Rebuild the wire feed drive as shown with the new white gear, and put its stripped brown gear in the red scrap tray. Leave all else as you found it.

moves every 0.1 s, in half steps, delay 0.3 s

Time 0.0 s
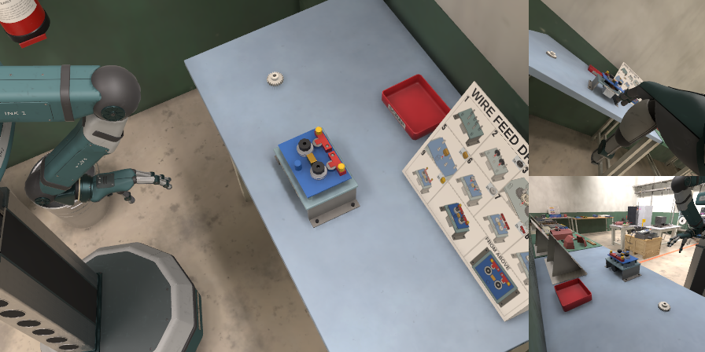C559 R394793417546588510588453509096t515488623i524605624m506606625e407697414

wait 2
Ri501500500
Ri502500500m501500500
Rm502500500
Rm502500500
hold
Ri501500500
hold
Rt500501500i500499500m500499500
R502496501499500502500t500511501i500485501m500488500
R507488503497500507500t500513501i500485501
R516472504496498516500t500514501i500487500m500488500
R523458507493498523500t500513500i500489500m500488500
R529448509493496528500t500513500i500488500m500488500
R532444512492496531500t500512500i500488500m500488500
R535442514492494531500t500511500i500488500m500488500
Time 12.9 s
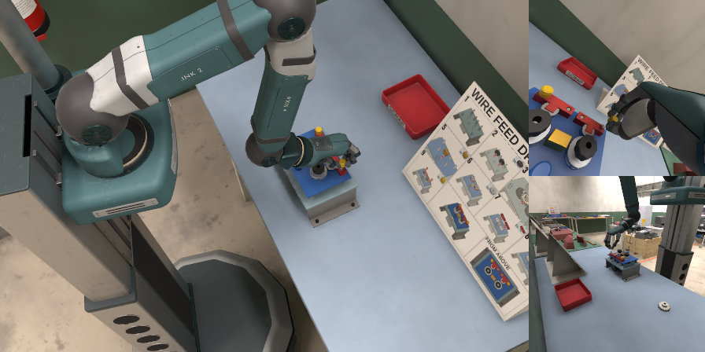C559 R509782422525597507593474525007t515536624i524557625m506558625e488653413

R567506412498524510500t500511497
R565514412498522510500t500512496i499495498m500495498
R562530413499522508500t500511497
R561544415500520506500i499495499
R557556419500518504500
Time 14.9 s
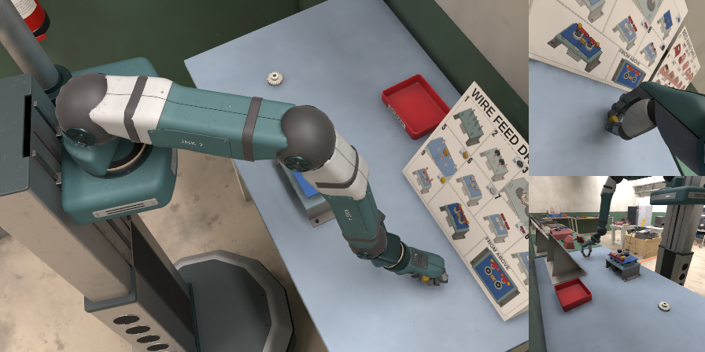C559 R551816365509600498597491479008t515535624i524558625m506558625e492682373

Rt500499500i500501500m500501500
Rt500496500i500503500m500503500
Rt500494500i500505500m500505500
Rt500491500i500509500m500509500
Rt500491500i500507500m500506500
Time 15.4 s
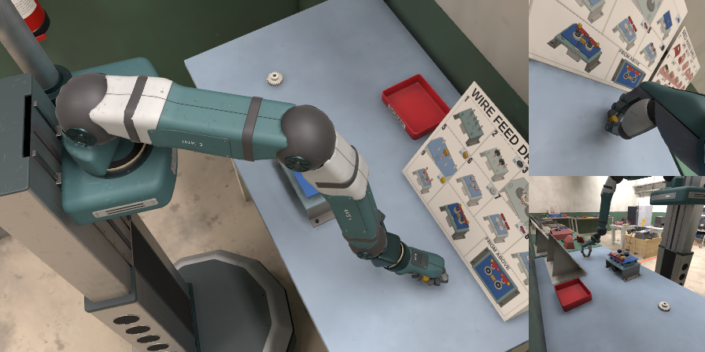C559 R551816365509600498597491479010t515534624i524559625m506560625e492682373

Rt501491500i500504500
hold
Rm501500500
hold
Rt500498501
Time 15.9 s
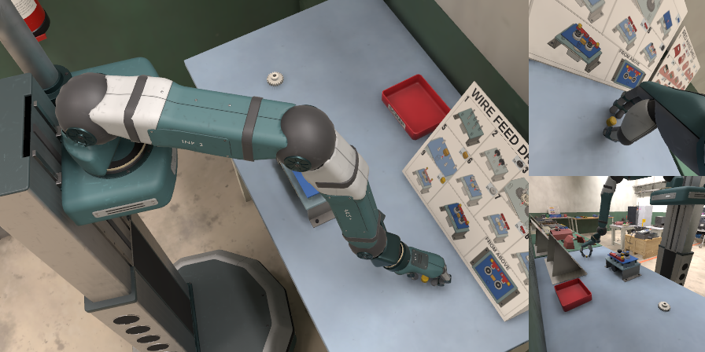C559 R551816365509600498597491479028t515525624i524568625m506568625e492682373

Rt500499501
hold
Rt500500501
R500500500
R500484500t500501500
R499464502
R492440514499496497500t500501500
R479430531499494497500t500501500
R464430553500490496500
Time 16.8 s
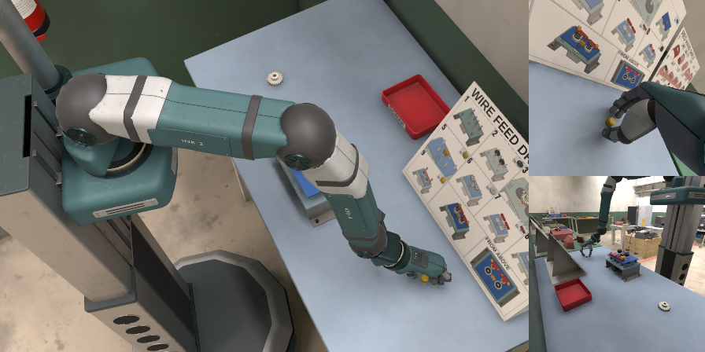C559 R551814365509600498597491479029t515524625i524568625m507568625e492681373

R453434572500488494500
R446438582498484493500
R445438586498482493500
R444440588500482494500
R444442588500482494500
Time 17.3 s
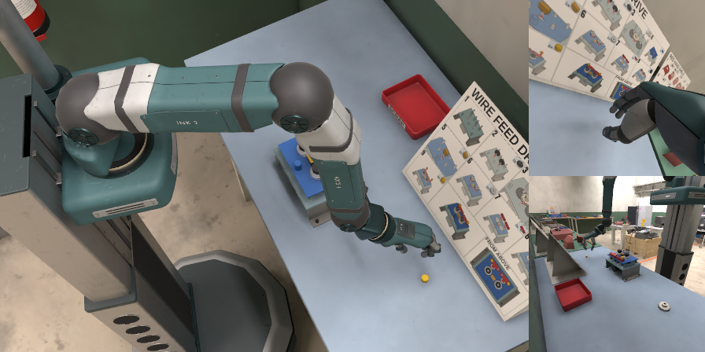C559 R544797376513599498598487486028t516525625i524568625m507568625e492664378

R443450591500480494500
R441462595500478494500
R437478600502476494500
R436490602501474496500
R434498603501472496500
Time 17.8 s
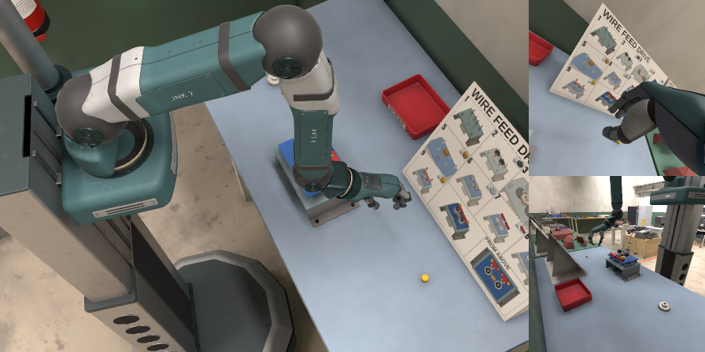C559 R528782400520598500598480505028t516525625i524568625m507568625e489648395

R434500603501472496500
R434502603503470497500
R434502603503470497500
R434502603503468497500
R435504599503468497500
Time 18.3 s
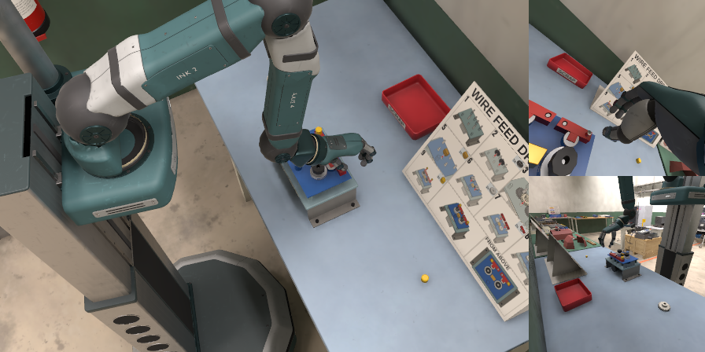C559 R512780425523597506593476528028t515525625i524568625m507568625e486649414

R444516588503472497500
R456530569503478499500
R474540539
R490540515
R499526504
